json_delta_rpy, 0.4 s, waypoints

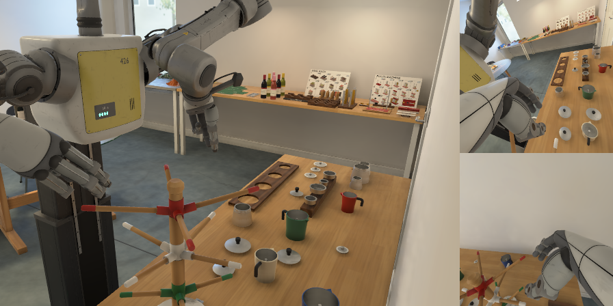R 464 -402 492, 5 64 -77, 100 -9 -1, 58, tips 13 14 134, 26 88 136, 7 88 135, -11 43 71. L 455 -5 440, 17 14 -98, 67 -75 0, 30, tips 15 -28 134, 26 -73 135, 7 -73 135, -11 -44 72. Base. Camera 905 -744 727, -45 83 -34, 87 48 2

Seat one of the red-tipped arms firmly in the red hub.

{"done": true}
